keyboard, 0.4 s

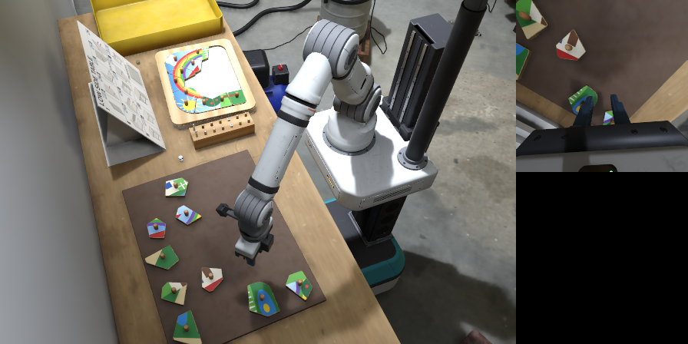R -19 1095 553, 0 100 0, 45 0 89, 30. Base. Camera 2078, -1 80 60, 100 1 0

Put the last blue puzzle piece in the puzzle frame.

> d17 f32 s64
